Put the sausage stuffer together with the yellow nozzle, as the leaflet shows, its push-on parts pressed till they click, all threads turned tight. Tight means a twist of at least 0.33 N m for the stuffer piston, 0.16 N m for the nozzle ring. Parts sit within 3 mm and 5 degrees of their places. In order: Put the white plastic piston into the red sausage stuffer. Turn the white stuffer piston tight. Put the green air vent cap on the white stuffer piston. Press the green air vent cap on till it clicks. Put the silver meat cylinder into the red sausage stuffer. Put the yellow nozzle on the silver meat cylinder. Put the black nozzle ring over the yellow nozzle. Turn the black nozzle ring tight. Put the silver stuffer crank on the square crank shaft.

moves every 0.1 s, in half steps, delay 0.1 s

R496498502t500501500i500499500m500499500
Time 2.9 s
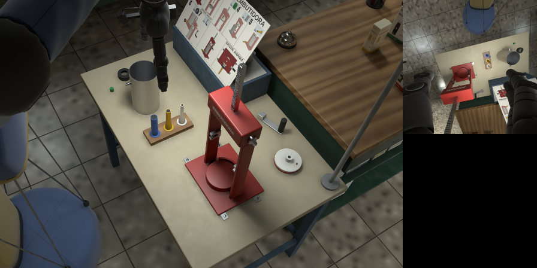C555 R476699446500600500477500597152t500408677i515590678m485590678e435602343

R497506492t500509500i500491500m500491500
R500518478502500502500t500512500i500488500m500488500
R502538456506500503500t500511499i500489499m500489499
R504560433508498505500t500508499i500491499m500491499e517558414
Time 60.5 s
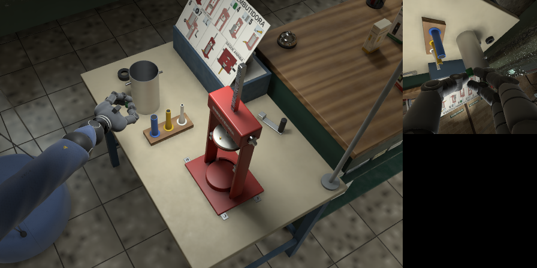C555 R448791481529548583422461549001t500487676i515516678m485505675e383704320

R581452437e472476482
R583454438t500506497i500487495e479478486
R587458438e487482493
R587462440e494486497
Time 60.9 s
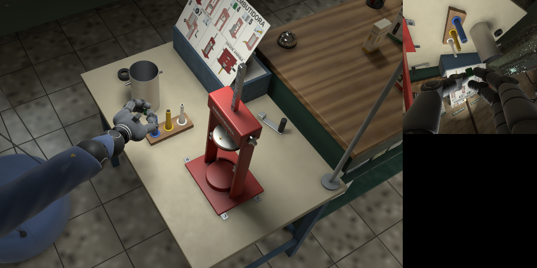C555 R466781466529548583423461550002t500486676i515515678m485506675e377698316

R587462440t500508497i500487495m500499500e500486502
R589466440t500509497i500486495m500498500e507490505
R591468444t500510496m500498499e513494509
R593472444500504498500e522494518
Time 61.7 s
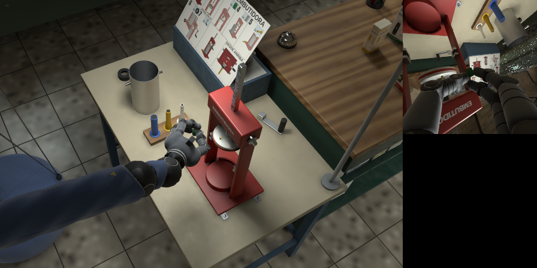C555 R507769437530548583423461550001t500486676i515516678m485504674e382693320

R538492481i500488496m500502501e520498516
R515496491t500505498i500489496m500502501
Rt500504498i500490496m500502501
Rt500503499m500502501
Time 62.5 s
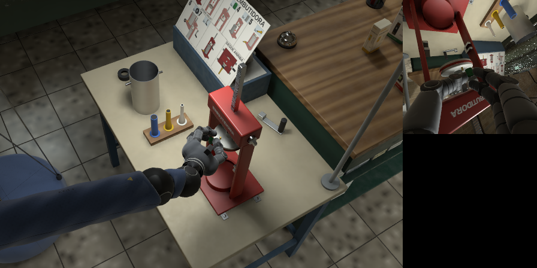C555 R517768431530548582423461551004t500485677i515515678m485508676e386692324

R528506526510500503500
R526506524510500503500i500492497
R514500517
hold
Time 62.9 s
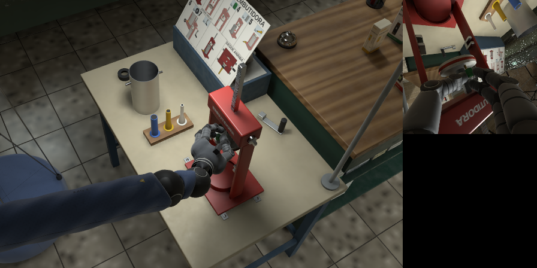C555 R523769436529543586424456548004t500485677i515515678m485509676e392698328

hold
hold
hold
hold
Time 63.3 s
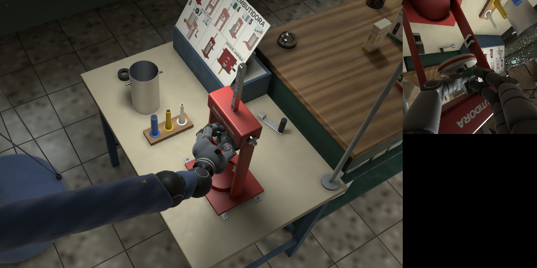C555 R523769436529542586424456548004t500485677i515515678m485509676e392699328

R505496506
R509496509
R507498507
R502500504
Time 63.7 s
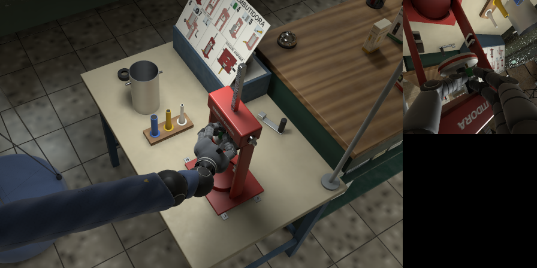C555 R525769437529542586424456548004t500485677i515515678m485509677e393699329

R500502504498502500500
R498506504494502503500i500491497m500498499
R499506506490500503500t500504498i500492497m500499499
R499508506488500503500t500505498i500490496m500499499
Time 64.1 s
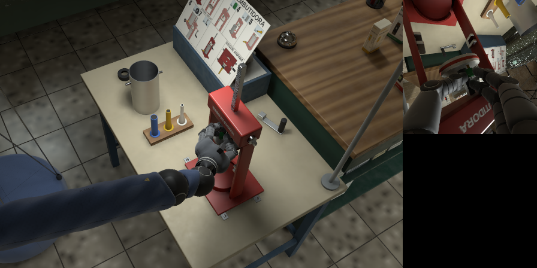C555 R525770437530544585424456549005t500485676i515515678m485509677e394698329

R499504506492500503500t500506498
Rt500507497i500488495m500498499
Rt500508497i500487495
Rm500498499
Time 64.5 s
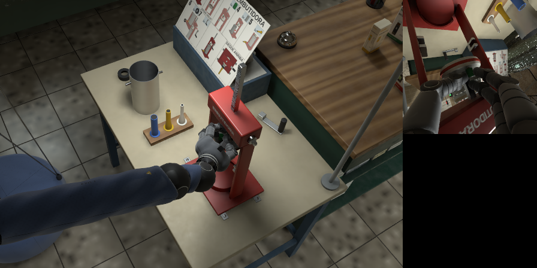C555 R525772437529548583425457551004t500486676i515515678m485508676e395696331

Rt500506498i500490497
Rt500502499i500497499m500500501
Rt500499500i500501500m500502501
Rt500497500i500502499m500504500
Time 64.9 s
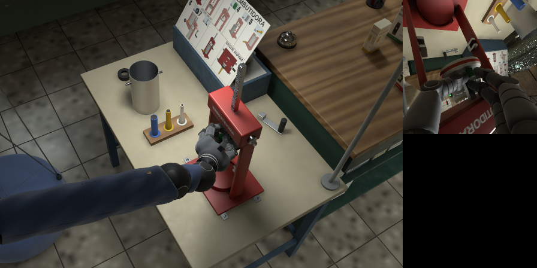C555 R525772437529549583425457551003t500486676i515516679m485506675e395696331

Rt500496500i500502499m500505500
Rt500494501i500503500m500505500
Rt500492501i500504500m500508501
Rt500491502m500508502
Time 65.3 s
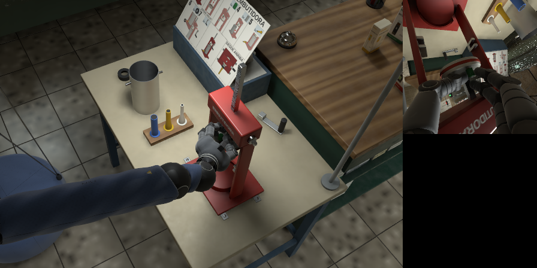C555 R525772438529549583425457551008t500484675i515519678m485511675e395696331

Ri500501500m500507502
Rt500496501
Rm500503501
hold
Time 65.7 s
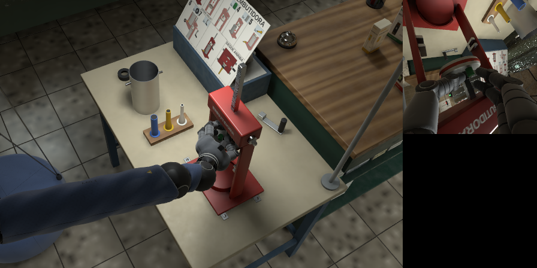C555 R525772438529549583425457551019t500479676i515521678m485520678e395696331

Rt500496502
hold
R498496500498500498500t500495502
R494488505495496486500
R491478507492492475500e494480497
R483476508489488471500t500500499
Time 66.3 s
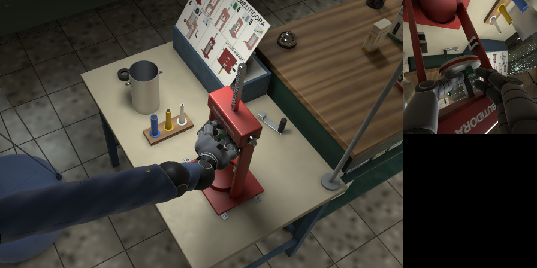C555 R525770438530549582421464550023t500475678i515521678m485521678e395695331

R478480506490486473500t500503499
R473490508492486479500
R473494510495490484500
R483502508497494492500
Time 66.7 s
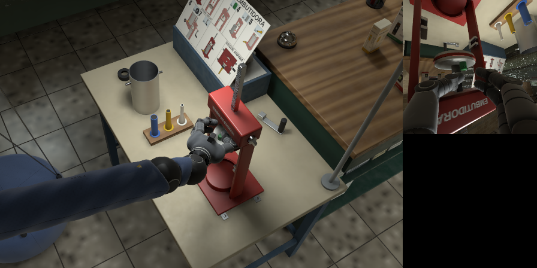C555 R520768439531549581412483544022t500477677i515521678m485521678e392689329

R492510503
R496518502500500500500
R498518502
R496518500
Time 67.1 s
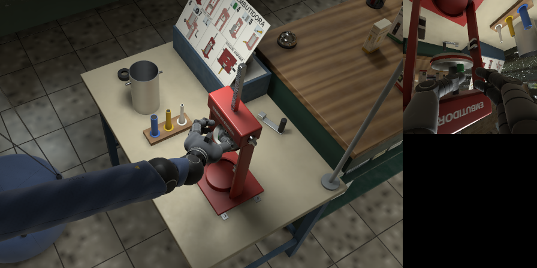C555 R519769440532548581411486543020t500478676i515521678m485521678e392690328

hold
hold
R490506495t500489501i500508500m500509500
R480496484t500477501i500517500m500517500
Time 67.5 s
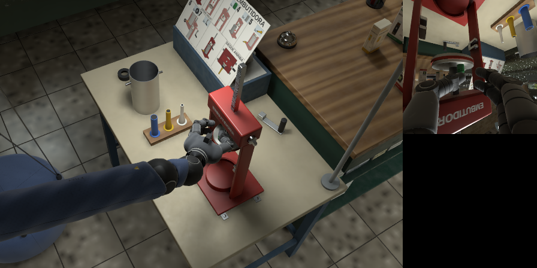C555 R519769440532548581410487543020t500479676i515521678m485521678e392691328

R464488461499504508500t500466499i500524500m500524500
R453482444497508512500t500458497i500527500m500527500e453478464
R454480456492520525500t500468498i500528500m500528500e459478471
R460484483486532541500t500479500i500528500m500528500e479484486
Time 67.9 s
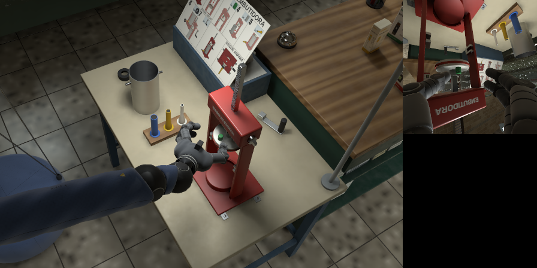C555 R511768431533552579414482548086t500439675i515548679m485548678e384688322

R466490519479546556500t500488502i500525500m500525500e509464515
R466494551475556560500t500492501i500517499e538434549
R460498574475558554500t500494501e552424568
R455502580476556546500i500503499e559426581
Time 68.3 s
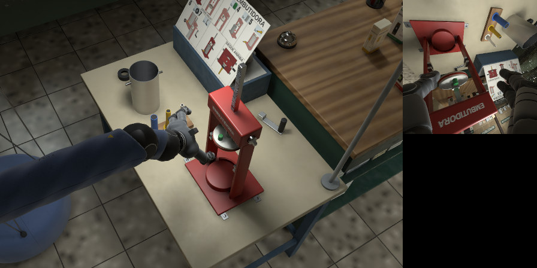C555 R504767436533574559450461577132t500422676i515576679m485576679e384679325

R450506589477556540500t500499500e566438591
R443510599479558536500t500501500e574444606
R441514608481556530500e577450620
R442514612480550524500e576458630
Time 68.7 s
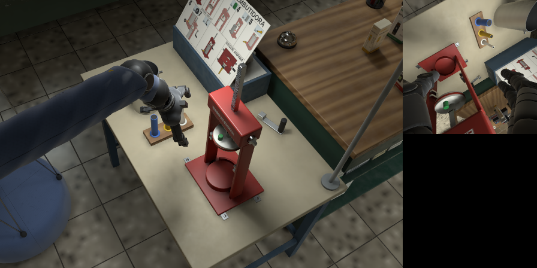C555 R493770455529589534500464593134t500421677i515578678m485577679e398665343

R440516612482548520500e572464638
R441518610481546516500e569474644
R441520608483542512500e564484651
R441522608485540509500e554488652
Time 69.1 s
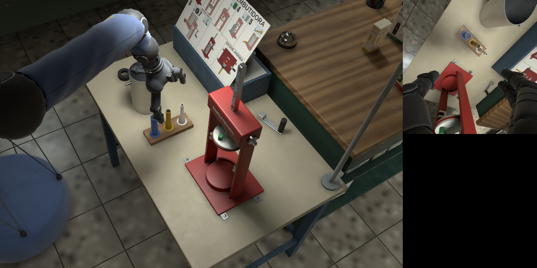C555 R482775479524596513539479590134t500421677i515578678m485577679e414657372

R443520607485540507500e546494655
R445520607484538505500e540504659
R445522605484536505500e530510658
R445522605486536503500e522516659
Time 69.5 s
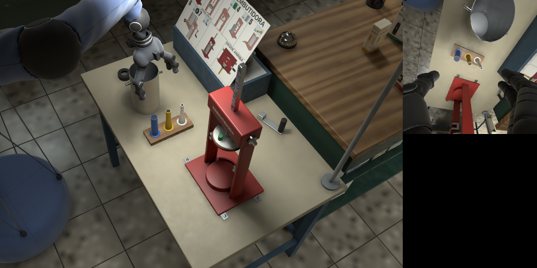C555 R470780502520598495565491575134t500421677i515578678m485577679e426655406

R445524605486536501500e514522657
R447524603486532499500e506528656
R448522597486530499500e495526647
R461516576490522499500e484508620
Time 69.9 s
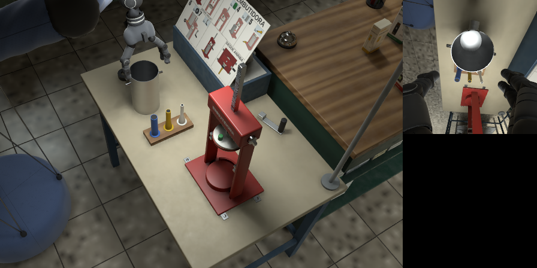C555 R460786525515597480583498556134t500421677i515578678m485577679e430659441

R474510548494514499500e477488584
R486504521498506498500e486490543
hold
hold
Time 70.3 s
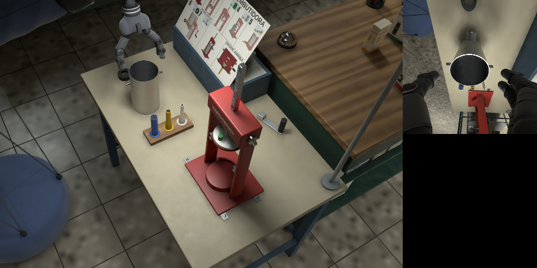C555 R455788534514596474588500548134t500421677i515578678m485577679e426658461

hold
hold
R498496502
R498514500e497500512
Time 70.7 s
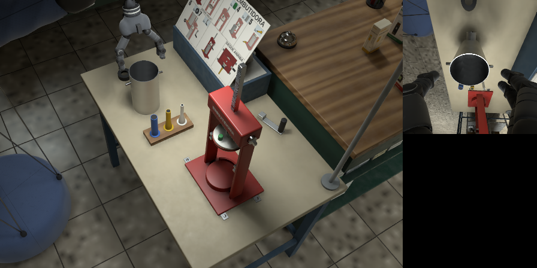C555 R455788534514596475588500548134t500421677i515578678m485577679e426658461

R498548496e496504524
R498564496e502522526
R498558498
R498538500
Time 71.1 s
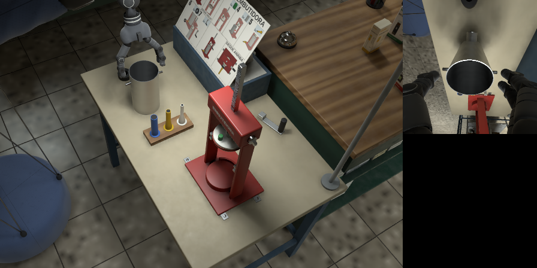C555 R455799533514596474588500548134t500421677i515578678m485577679e426659465

R498514500
hold
hold
hold
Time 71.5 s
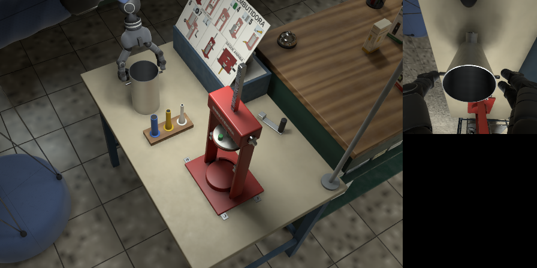C555 R455802533514596475588500548134t500421677i515578678m485577679e427662465

R498498500498502500500t500509500i500491500m500493499
Rt500512500i500487500m500489499
R496500500t500511500i500487500m500489500
Rt500507500i500487500m500488500
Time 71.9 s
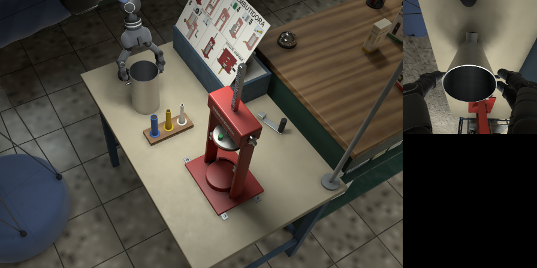C555 R455802533514596474588500547116t500430677i515568678m485569678e427662465

Rt500504500i500487500m500487500
Rt500504500i500488500m500501500
Rt500504500i500499500m500502500
Rt500508501i500492500m500490501
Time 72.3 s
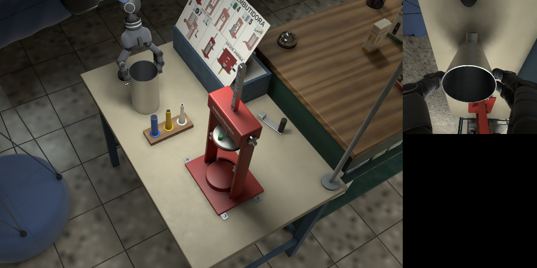C555 R455802533514596474588500547105t500434677i515558678m485565678e427663465

Rt500520501i500481500m500477500
Rt500530499i500471498m500470499
Rt500530498i500473498m500472499
Rt500534497i500470497m500469498
hold
R496494498
R496476498500500498500
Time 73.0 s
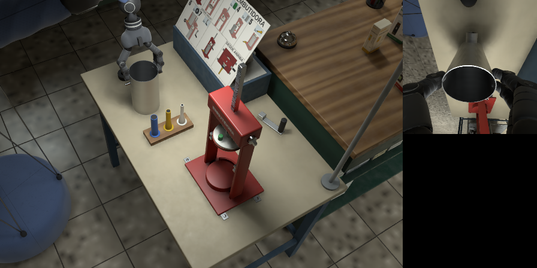C555 R455802533514596474588500547101t500436677i515556678m485562678e427662465

R498452500
R498424502e485454489
R496408502e481448490
R496434502e488470495
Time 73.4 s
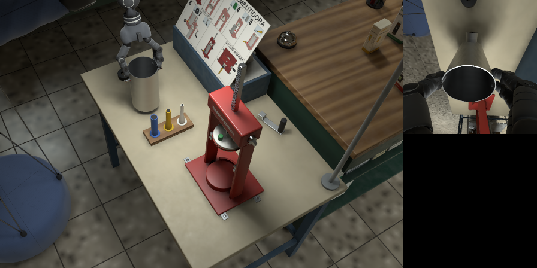C555 R455794533514595474588500547101t500436677i515556678m485561678e425657463

Re496494502
R500494502
hold
hold
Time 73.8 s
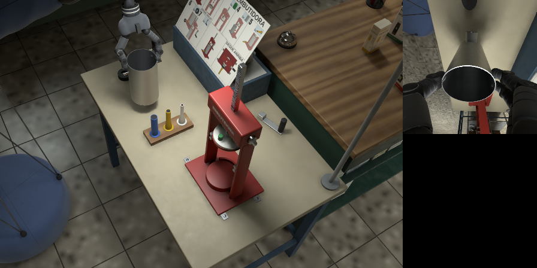C555 R455787533514595474588500547101t500436677i515556678m485561678e424653462

hold
R494490501
hold
hold
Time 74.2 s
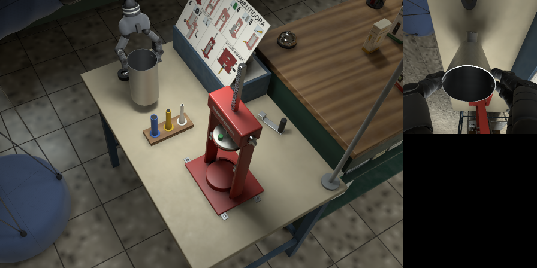C555 R455787533514595474588500547101t500436677i515556678m485561678e424653462

hold
R493476493500494500500
R491456485500488502500e492470475
R489430469502480504500e486450451
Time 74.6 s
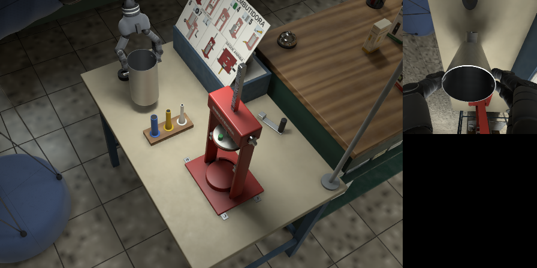C555 R455786532515596474587500549101t500436677i515556678m485561678e424652461

R488410453502472504500e482436427
R488404437503464506500e478430406
R489408425503460506500e472432392
R494420412503458506500e471442380
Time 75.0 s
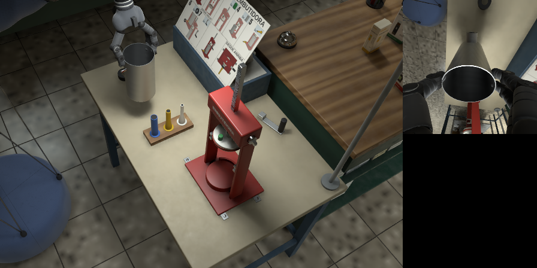C555 R452770523517596480575501566101t500436677i515556678m485561678e419638445

R500432404503456506500e469452372
R505448397502456504500e470468368
R511462393502456504500e470482366
R519478392502458502500e470496370
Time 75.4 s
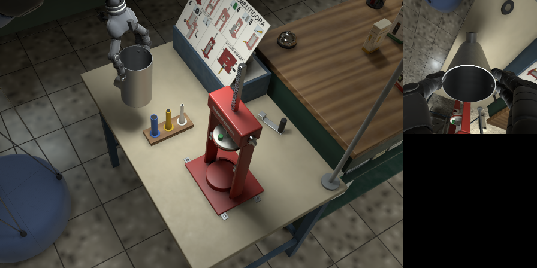C555 R452757501520597489548501588101t500436677i515556678m485562678e411627416

R525490393502458500500e471508374
R533504395500460500500e476520382
R539512398500462500500e476528390
R544520404502464498500e479536399
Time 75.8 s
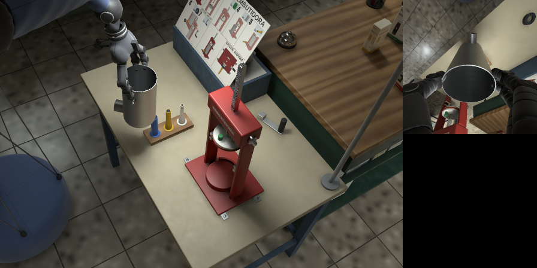C555 R457757477521598497516500599101t500436677i515556678m485561678e404628387

R548526407502466496500e482540405
R553530413502468496500e486548415
R557534417502470496500e496576410
R561538420499470494500
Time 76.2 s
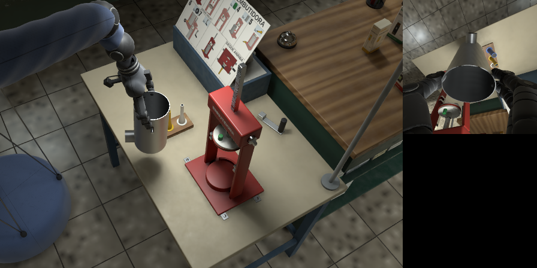C555 R468765455522597504488498599101t500436677i515556678m485561678e399637366

R566542426499472494500
R570542432501474494500
R573542437501474494500
R571540444501476492500e511580461
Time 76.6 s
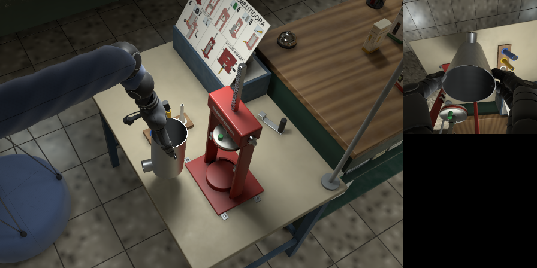C555 R483776437523597510466499594101t500436677i515556678m485561678e398651352

R564536452499480492500e512600455
R549526464499486494500
R532512479502490496500
R512496497
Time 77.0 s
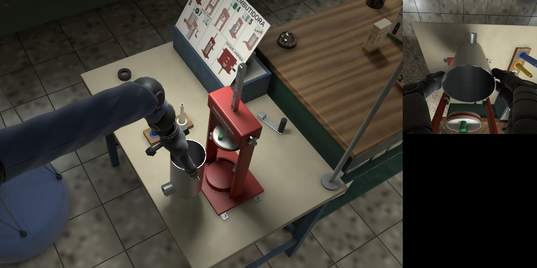C555 R497787425524596513451500587101t500436677i515555678m485561678e400667344

hold
hold
R498488502
hold
